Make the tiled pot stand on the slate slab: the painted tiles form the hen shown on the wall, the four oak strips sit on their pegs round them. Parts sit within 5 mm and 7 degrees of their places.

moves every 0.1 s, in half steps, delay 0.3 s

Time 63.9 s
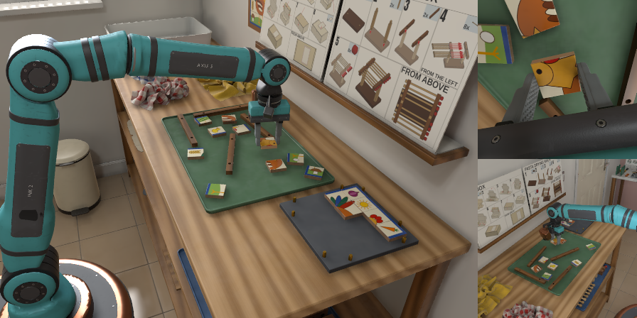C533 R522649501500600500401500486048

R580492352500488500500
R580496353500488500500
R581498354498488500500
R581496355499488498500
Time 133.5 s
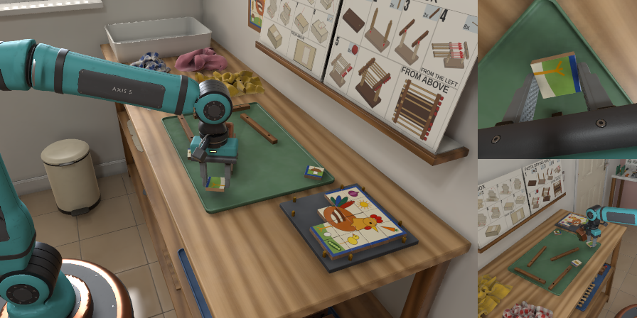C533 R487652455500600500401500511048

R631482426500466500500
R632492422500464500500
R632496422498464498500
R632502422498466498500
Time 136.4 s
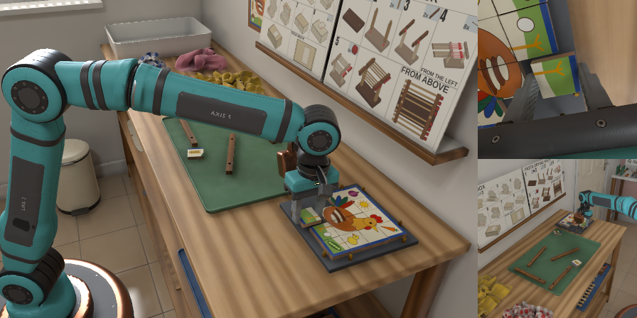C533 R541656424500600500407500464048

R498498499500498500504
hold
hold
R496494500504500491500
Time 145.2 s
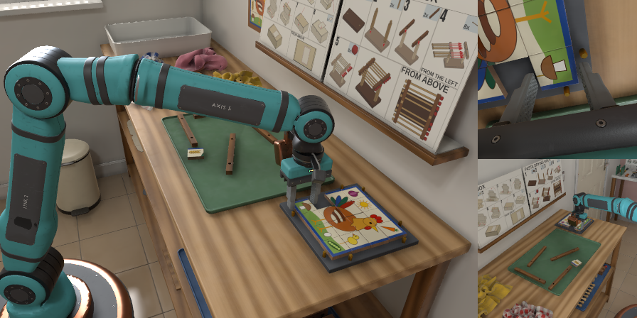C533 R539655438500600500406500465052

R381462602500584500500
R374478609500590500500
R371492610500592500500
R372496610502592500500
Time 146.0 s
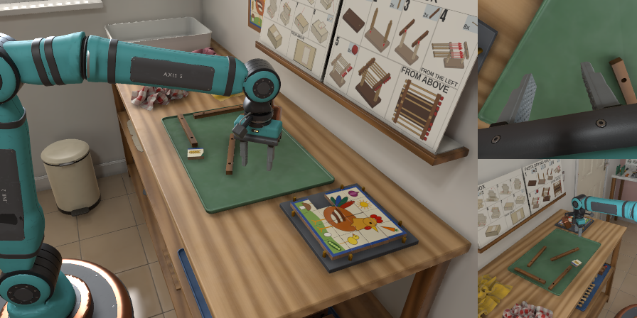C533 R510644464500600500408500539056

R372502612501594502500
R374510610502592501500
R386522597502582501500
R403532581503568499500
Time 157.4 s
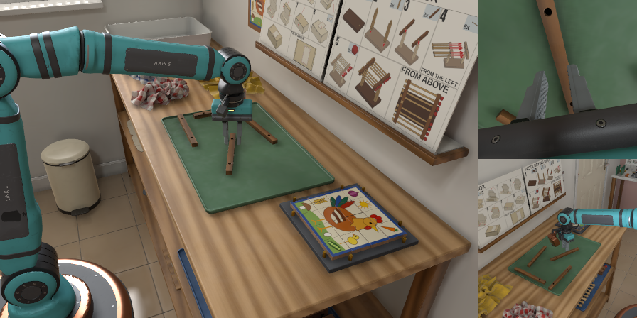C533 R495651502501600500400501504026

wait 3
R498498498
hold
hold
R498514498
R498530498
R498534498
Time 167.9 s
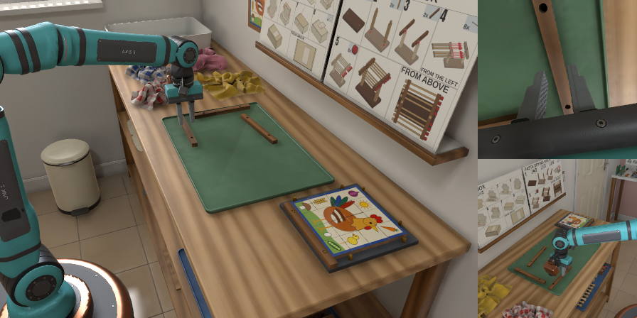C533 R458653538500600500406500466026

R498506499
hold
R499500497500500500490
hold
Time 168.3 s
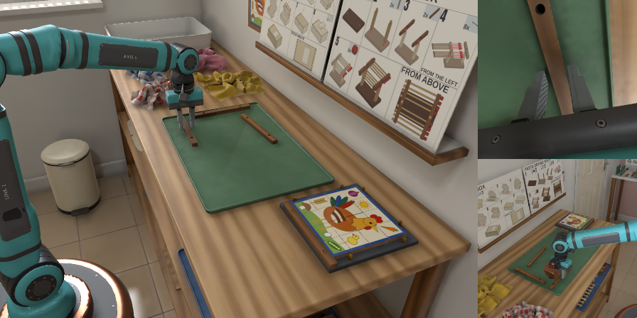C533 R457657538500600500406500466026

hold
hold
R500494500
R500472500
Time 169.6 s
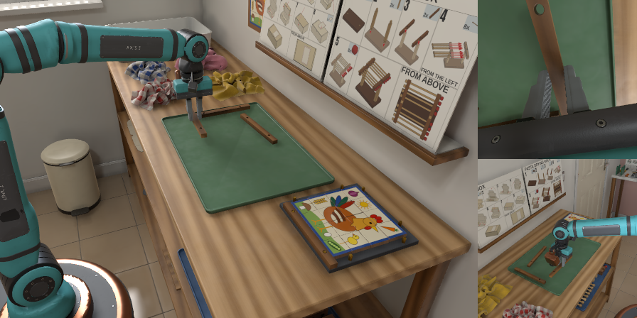C533 R468645529500600500406500466018

R636498380
R636498380
R634498379
R634498379
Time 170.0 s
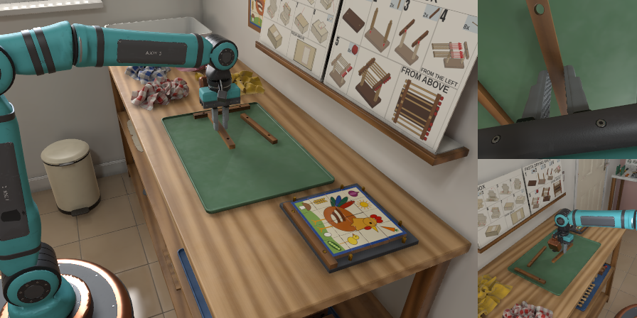C533 R489644511499600501406500465018

R634498379499498497500
R636498380
R636498380
R635498380
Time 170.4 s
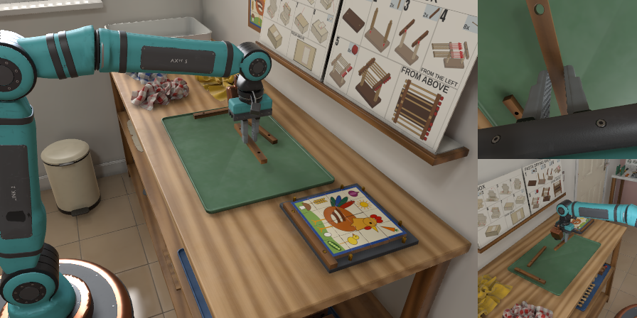C533 R514644489499600501406500465018

R635498380
R635498380
R635500380498498499500
R635500380
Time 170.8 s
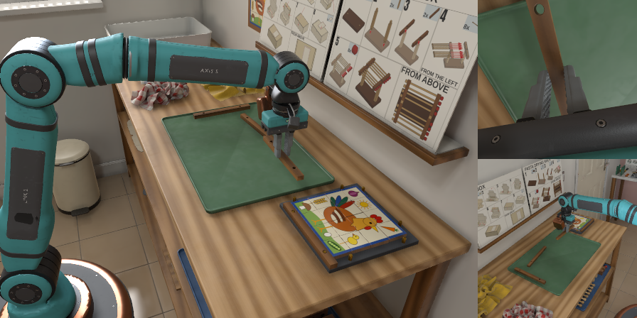C533 R533644473500600501406500465018

R634498380
R631500383
R616510395
R598522414
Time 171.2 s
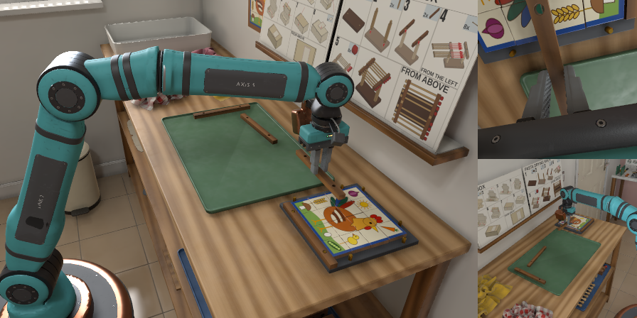C533 R554644454499600501407500464018

R570532437
R548536459499500497500
R535528481500500494500
R532516500502500488500
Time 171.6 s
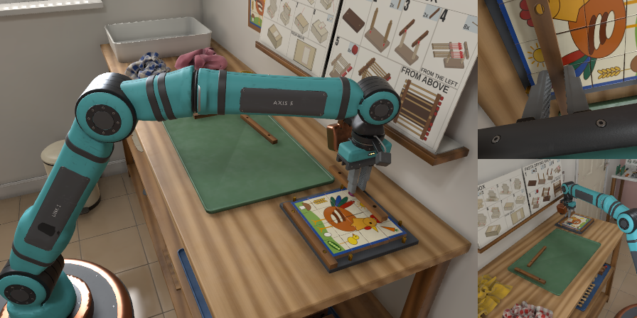C533 R573646438499600501407500464018

R534508511504500484500
R537504516507500483500
R537504516505500487500
R535500516
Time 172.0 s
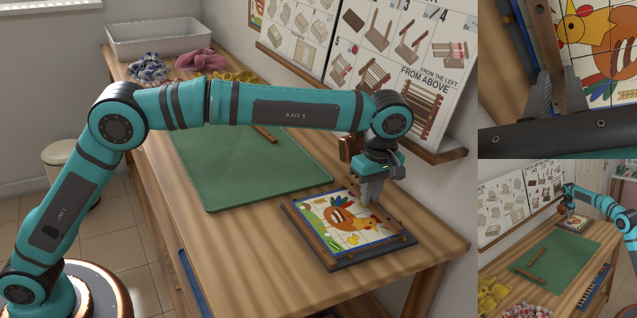C533 R580651435503600501407503464018

R527498513
R520496510
R511496504
hold
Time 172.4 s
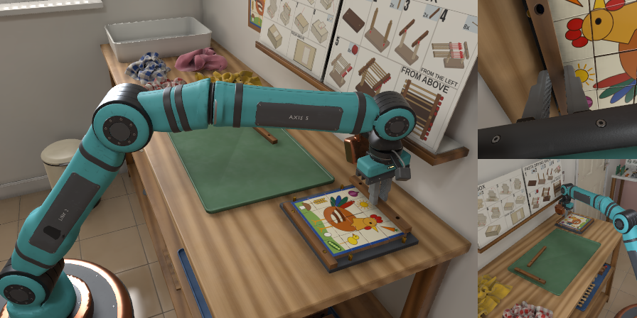C533 R586652437509599504407510464018

hold
hold
hold
hold
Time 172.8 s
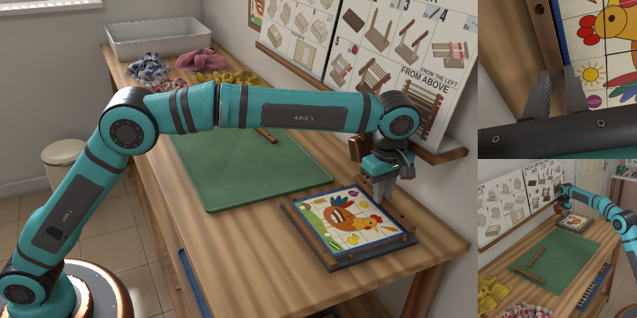C533 R588652438509599504407510464018

hold
R495496502
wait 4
R496496500
hold
R495498502
hold
R497502501
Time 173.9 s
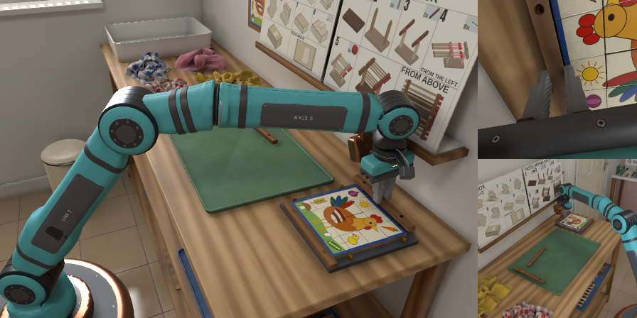C533 R588652438510599504407510464018

R497506501
R498508499
R497510501
R497510501
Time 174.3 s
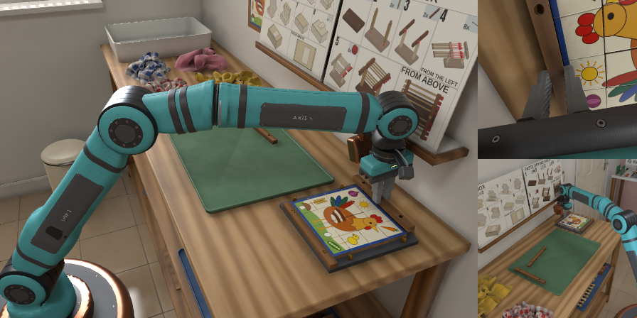C533 R587653438510599504407510464018

R497512501
hold
hold
hold
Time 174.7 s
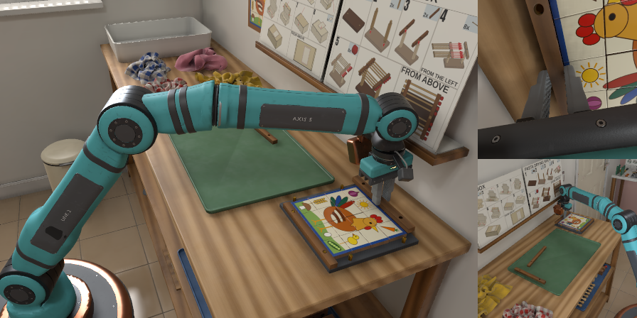C533 R588653438510599504407511464018

R498502499
R498500499
R498498499
hold
hold
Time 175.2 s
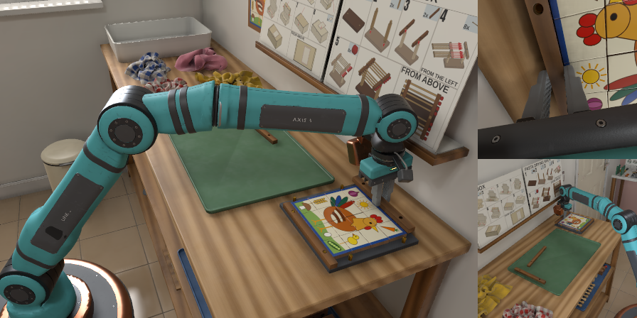C533 R588654438510599504407511464018

hold
R498494499
hold
hold
hold
R499496502
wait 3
R497498501
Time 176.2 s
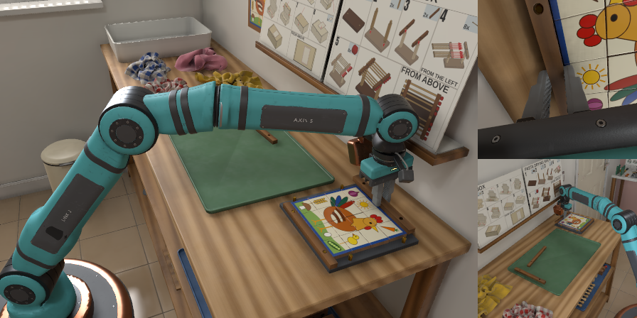C533 R588654438510599504407510464018

R497500501
hold
R497502501
hold
hold
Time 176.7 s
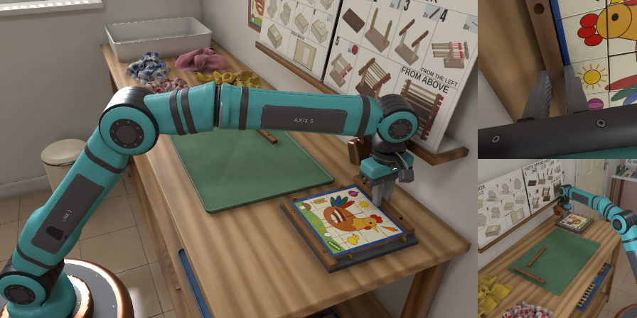C533 R588654438509599504407510464018

hold
hold
R498496499501502498508
hold
hold
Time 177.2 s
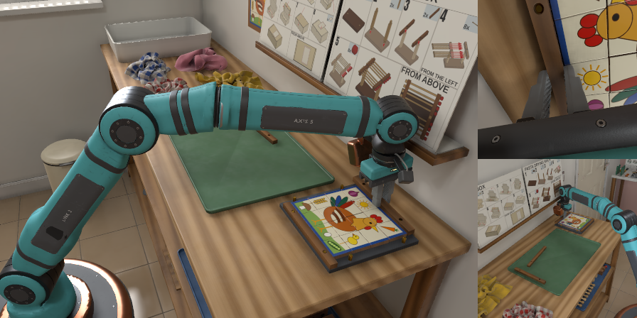C533 R588655438509599504407510464018

R496496500500500500500
hold
hold
hold
R491486496
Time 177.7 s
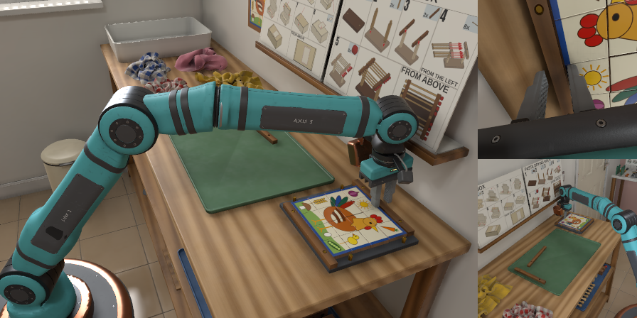C533 R588655438510599504407511465026

R478478491
R453472482
R431472478
R432462493499500504500
R440450522497498507500
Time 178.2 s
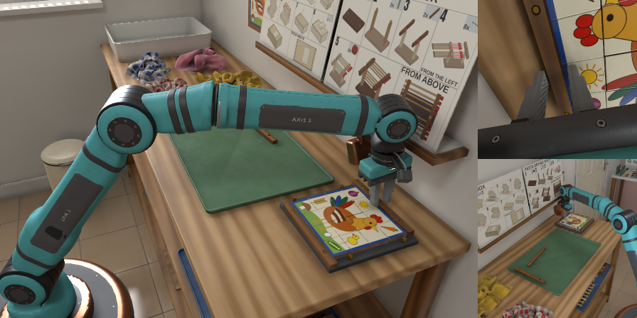C533 R586653438510599504407510465026

R440452567496496511500
R431460606496496511500
R416474632496496511500
R410484643496496511500
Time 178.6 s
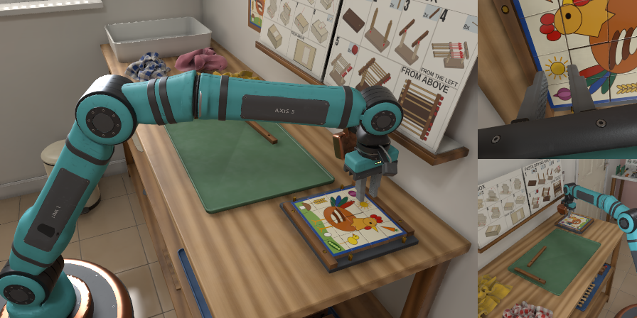C533 R577648437508600503407508464026

R411494645496494509500
R412496646498494506500
R412496647499494502500
R412496647500494500500
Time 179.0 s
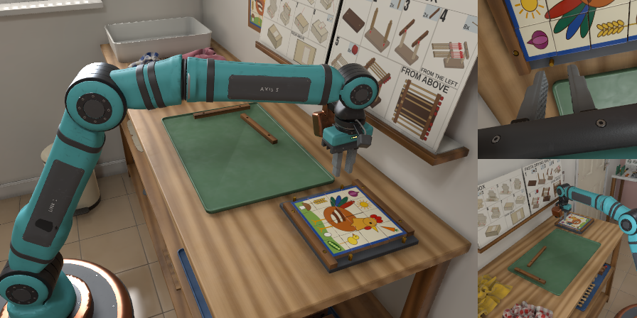C533 R564644457502600501408502462026

R413496648
R414498648502494501500
R413498647502494501500
R412498647502494501500
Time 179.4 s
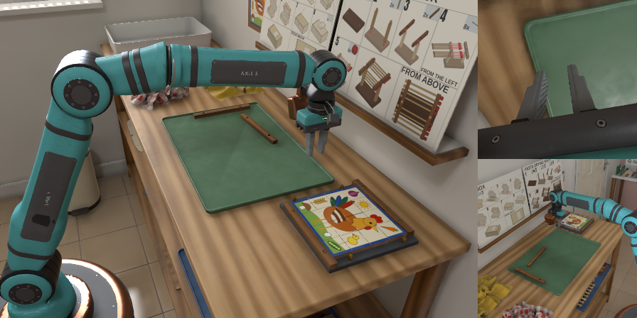C533 R551644481500600499409500459026

R411496648502494501500
R412496648
R413500649500494500500
R415506645
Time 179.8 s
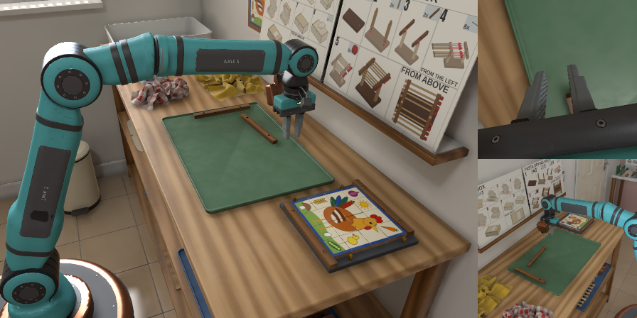C533 R538644504500600499410500456026

R423516629500494500500
R434528608
R452536577
R470538552503498499500
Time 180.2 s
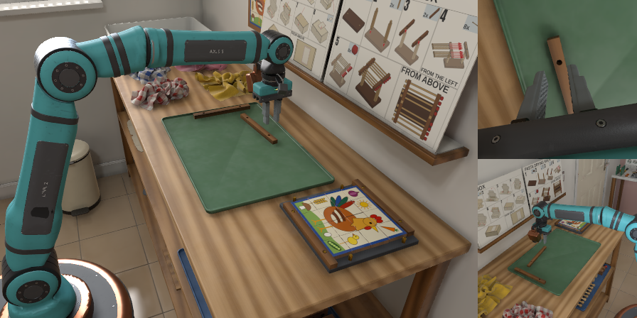C533 R524645527500600499411500453026

R483528527
R492514511
hold
R497498501
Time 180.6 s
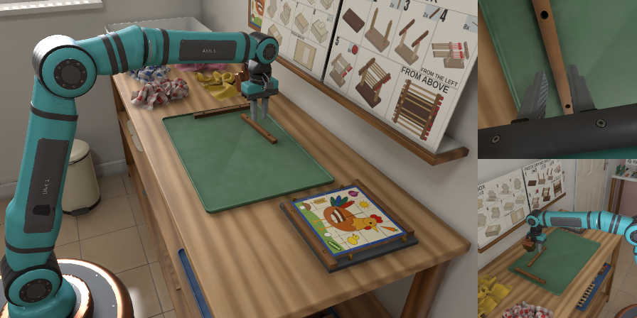C533 R517650540500600499412500452026

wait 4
R501498498
hold
hold
R498514499
R498528499
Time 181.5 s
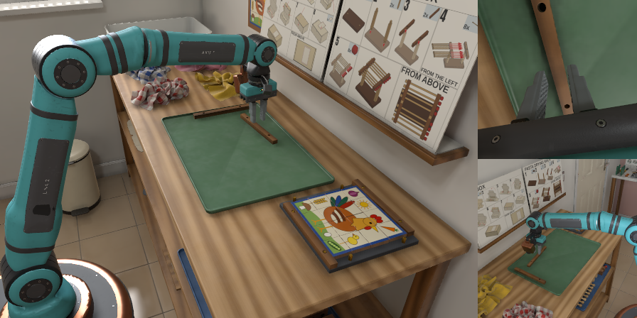C533 R516652541501600500412500452026

R498534499
R500528500
R498516499
hold
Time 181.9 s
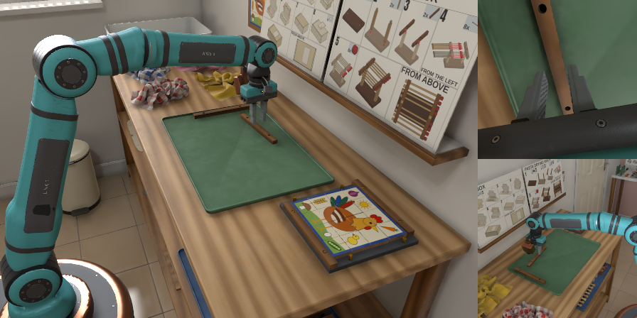C533 R516653541500600500412500452026

hold
R498498499500502500490
hold
hold
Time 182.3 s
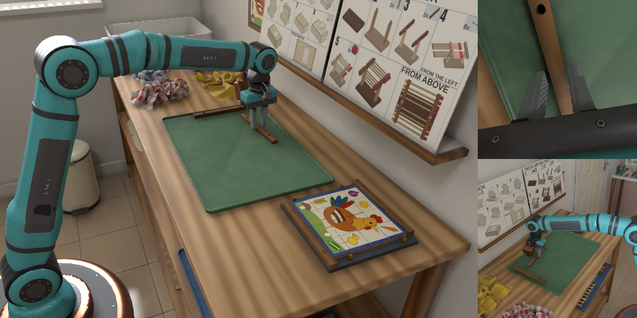C533 R516657541500600500412500452026

R498498499500500500500
R498494499
R498472499
R500448496
